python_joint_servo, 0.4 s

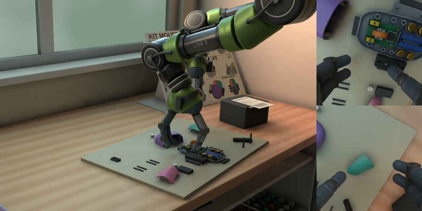R joints -18 26 45 39 -83 68, 532 -1 92, 0 0 -100, 52 -86 0, 71, tips 0 -44 146, 12 43 146, -12 43 147. L joints -1 11 59 8 -110 11, 432 203 49, 0 0 -100, -98 -18 0, 55, tips 0 37 145, 12 -36 147, -12 -36 147. Torso joints 802. Base. Camera -137 1069 457, 58 -77 -29, -79 -61 3
right.servo_j([-0.317, 0.453, 0.787, 0.680, -1.453, 1.184])
right.gripper.move(0.071)
right.move_thumb(0.000, -0.044, 0.146)
right.move_index(0.012, 0.043, 0.146)
right.move_middle(-0.012, 0.043, 0.147)
left.servo_j([-0.014, 0.194, 1.037, 0.132, -1.915, 0.198])
left.gripper.move(0.055)
left.move_thumb(0.000, 0.037, 0.145)
left.move_index(0.012, -0.036, 0.147)
left.move_middle(-0.012, -0.036, 0.147)
torso.move(0.802)
base.move(0.000, 0.000, 0.000)

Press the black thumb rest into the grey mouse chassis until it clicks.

right.servo_j([-0.317, 0.455, 0.783, 0.680, -1.452, 1.183])
right.move_thumb(0.000, -0.044, 0.145)
right.move_index(0.012, 0.044, 0.146)
right.move_middle(-0.012, 0.044, 0.147)
left.servo_j([-0.015, 0.213, 0.972, 0.130, -1.869, 0.192])
left.move_thumb(0.000, 0.037, 0.146)
left.move_middle(-0.012, -0.035, 0.147)
